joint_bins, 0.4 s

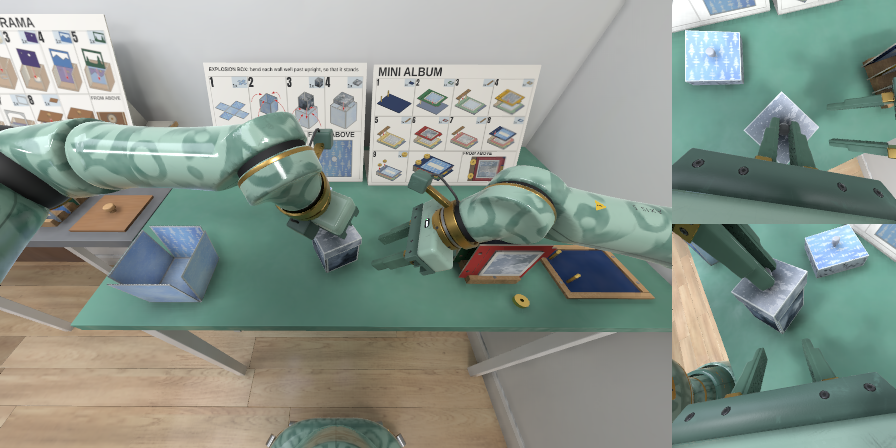R joints 87 57 -79 134 -120 63 -10, 429 -88 917, 21 61 -76, 94 -33 0, 50. L joints 104 25 -85 124 -141 98 37, 458 3 957, 39 -27 -88, -54 -84 2, 15. Torso joints 232. Base. Head 0 49. Camera 191 0 1263, 66 0 -75, 0 -100 0

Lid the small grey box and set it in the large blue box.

128 128 128 128 128 128 128 115 135 141 137 134 143 129 115 0 128 128 128 128 128 128
